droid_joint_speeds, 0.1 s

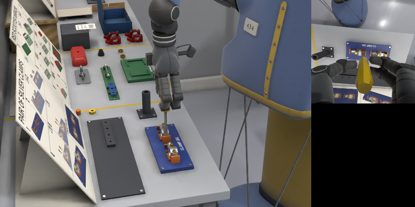R joints 126 20 -108 126 -66 25 129, 551 18 135, -1 0 -100, 39 92 0, 28, tips 0 -26 158, 15 24 160, -15 24 160. Torso joints 515. Base. Camera 1287 977 813, -52 -70 -49, -80 60 -2

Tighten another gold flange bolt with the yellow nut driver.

[0.14, -0.03, -0.13, -0.03, 0.15, 0.12, -1.80, 0.81, 0.000, 0.000, 0.000, 0.000, 0.000, 0.000, 0.000, 0.000, 0.000, -0.018, 0.000, 0.000, 0.00]
